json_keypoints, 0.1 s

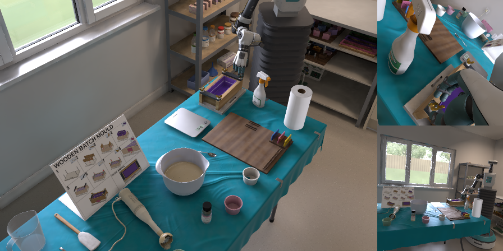R 393 -331 127, 0 0 -100, 95 -32 0, 24, tips 15 27 125, 23 66 125, 6 66 125, -10 40 65, -22 38 58. Base. Camera 2297 -713 1434, -74 2 -67, 3 100 0
{"arm": {"points": [393.6, -331.2, 246.6, 372.4, -324.4, 126.7, 414.3, -338.6, 126.6], "thumb": [14.7, 26.9, 124.7], "index": [23.3, 65.8, 125.3], "middle": [6.4, 66.4, 125.1], "ring": [-9.7, 39.6, 64.7], "little": [-21.5, 38.5, 58.5]}, "base": [0.0, 0.0, 0.000]}

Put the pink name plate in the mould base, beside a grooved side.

{"arm": {"points": [394.3, -331.4, 257.3, 373.2, -324.6, 137.3, 415.1, -338.8, 137.3], "thumb": [14.8, 26.9, 124.7], "index": [23.2, 65.7, 125.3], "middle": [6.4, 66.9, 124.8], "ring": [-9.7, 40.3, 66.0], "little": [-21.3, 38.6, 58.6]}, "base": [0.0, 0.1, 0.000]}
